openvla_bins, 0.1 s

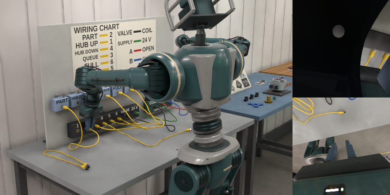R 222 -79 2008, 20 98 8, 67 -20 71, 28. L -279 149 1950, -15 91 39, 67 -20 72, 13. Base. Camera 723, -1 -97 -26

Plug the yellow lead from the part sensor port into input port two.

128 128 128 128 128 128 64 128 128 128 128 128 128 1 128 128 128
